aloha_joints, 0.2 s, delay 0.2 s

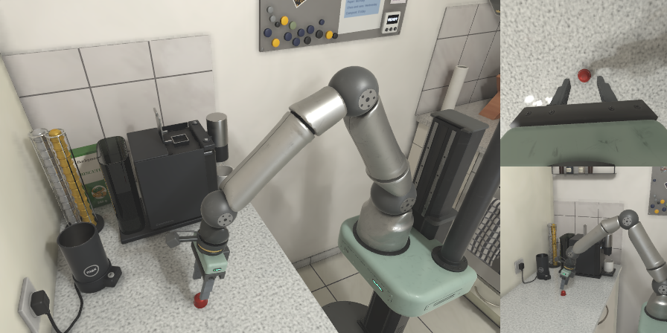R joints 0 26 1 105 0 33 0, 599 0 968, 27 0 -96, 1 -100 0, 51. Torso joints 514. Camera 675 500 1629, -32 -77 -55, -92 39 -1
[0.007, 0.453, 0.010, 1.829, -0.008, 0.584, 0.001, 0.46, 0.514]

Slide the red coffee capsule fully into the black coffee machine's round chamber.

[0.009, 0.469, 0.010, 1.830, -0.008, 0.565, 0.000, 0.46, 0.514]
